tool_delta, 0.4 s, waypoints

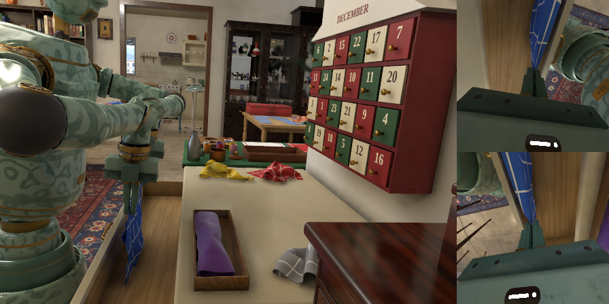R -208 299 703, -7 100 -2, 99 7 12, 3. L -237 301 929, -7 100 -1, -99 -7 -10, 3. Base. Camera 1118, 1 21 98, 100 -6 0

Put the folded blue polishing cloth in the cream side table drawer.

R501574564483500500503 L500425563516501500502 B500500500
